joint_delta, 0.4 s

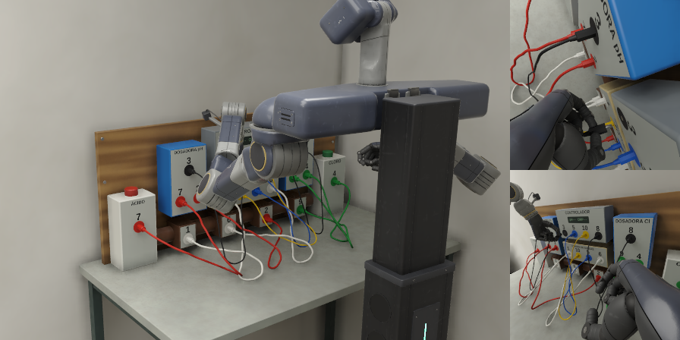R joints 84 63 -68 67 122 -87 -31, 447 -391 265, -9 73 -68, 92 32 23, 13, tips 17 27 106, 17 67 107, 6 43 74, -10 40 66, -22 39 60. L joints -2 63 -34 65 31 -94 149, 651 -21 268, 49 -69 -53, 6 -58 81, 1, tips 17 -35 106, 19 -56 108, 7 -46 61, -11 -44 54, -22 -43 50. Torso joints 643. Base. Camera -967 939 769, 81 -52 -26, -54 -84 1

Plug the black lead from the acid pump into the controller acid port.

R499500500499500500500501t500500499i500500500m500500500r500500499l501500500 L484535520434524480500499t503485492i503515491m500500500r500500501l501500500 B500500500
